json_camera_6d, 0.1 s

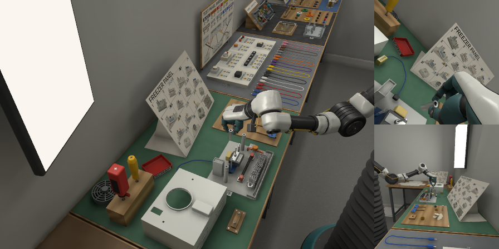R 163 22 1162, 1 61 80, -89 -35 28, 2, tips 15 34 124, 16 58 126, 6 45 63, -10 42 56, -22 42 51. Base. Camera 927, -3 -76 -64
{"arm": {"position": [0.163, 0.022, 1.162], "rotation": [-0.447, 0.715, -0.537, -0.894, -0.349, 0.280], "gripper": 0.002, "thumb": [0.015, 0.034, 0.124], "index": [0.016, 0.058, 0.126], "middle": [0.006, 0.045, 0.063], "ring": [-0.010, 0.042, 0.056], "little": [-0.022, 0.042, 0.051]}, "base": [0.000, 0.000, 0.000]}

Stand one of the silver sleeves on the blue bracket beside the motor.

{"arm": {"position": [0.165, 0.065, 1.126], "rotation": [-0.447, 0.717, -0.534, -0.895, -0.352, 0.276], "gripper": 0.000, "thumb": [0.016, 0.044, 0.121], "index": [0.018, 0.049, 0.123], "middle": [0.006, 0.045, 0.063], "ring": [-0.011, 0.042, 0.056], "little": [-0.022, 0.042, 0.051]}, "base": [0.000, 0.000, 0.000]}
